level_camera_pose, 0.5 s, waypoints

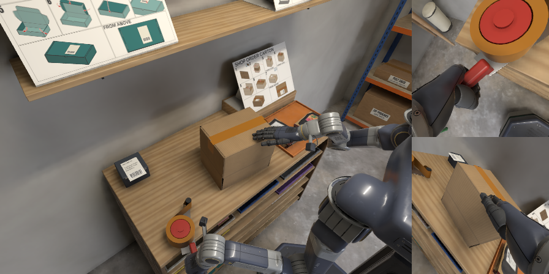R 284 726 656, -12 99 6, -87 -13 48, 30, tips 55 104 75, 26 144 97, 5 154 102, -17 145 98, -40 123 85. L -9 958 305, 37 92 17, 91 -39 13, 0, tips 16 -61 97, 20 -37 72, 5 -35 66, -9 -31 66, -23 -31 77. Base. Camera 932, 0 70 71, 100 0 0
R571681414488599506413487548030t500500500i500500500m500500500r500500500l500500500 L498740326537592517591461513000t500500500i500500500m500500500r500500500l500500500 B500500500

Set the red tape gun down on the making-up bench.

R571684414493600503412492548015i500500499m500480518 L498739326536592518592462513074t493569528i504432552m499442560r496446557l500457532
